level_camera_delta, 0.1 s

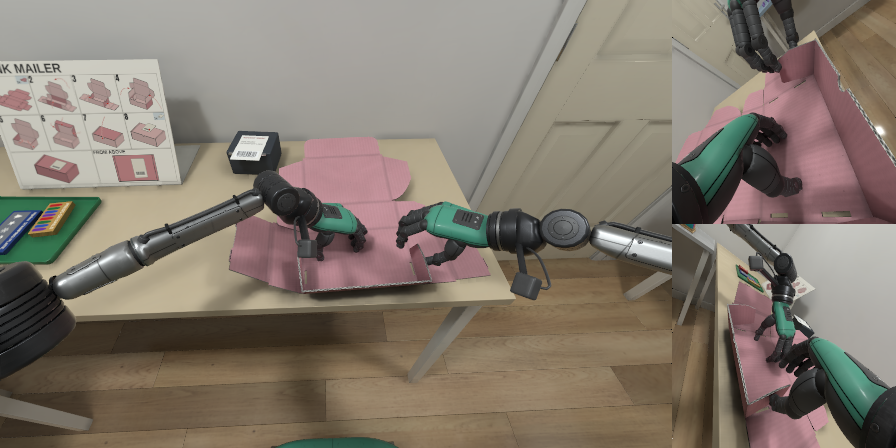R 149 424 317, -32 93 19, -80 -37 48, 42, tips 14 17 124, 21 74 125, 4 74 125, -12 75 122, -28 77 109. L 8 492 366, -1 100 5, -94 0 -35, 65, tips 15 -6 125, 21 -86 125, 4 -87 125, -12 -87 122, -28 -89 109. Base. Head -2 41. Camera 1290, 0 74 67, 100 0 0

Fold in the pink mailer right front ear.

R467505484500486501496t502504499i500500500m500499500r500500500l500500500 L499510499500500500501t500499500i500494500m500500500r500500500 B500500500 E499500
